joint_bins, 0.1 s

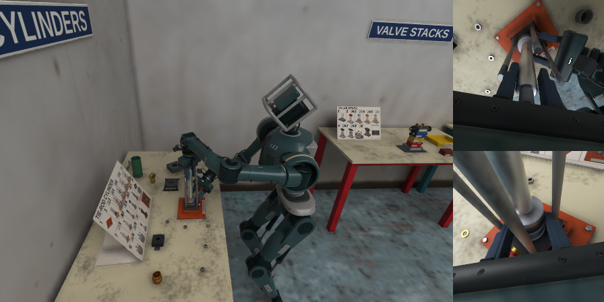R joints 23 24 -44 106 -150 46 4, 508 -4 63, 61 61 -51, 70 -71 0, 48. L joints 98 9 -91 69 98 -93 -168, 518 5 220, -1 -1 -100, -75 -66 1, 31. Torso joints 392. Base. Camera 484 1091 967, -12 -87 -48, -99 10 5

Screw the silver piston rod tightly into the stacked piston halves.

128 128 128 128 128 128 128 91 128 128 129 128 128 128 167 72 128 128 128 128
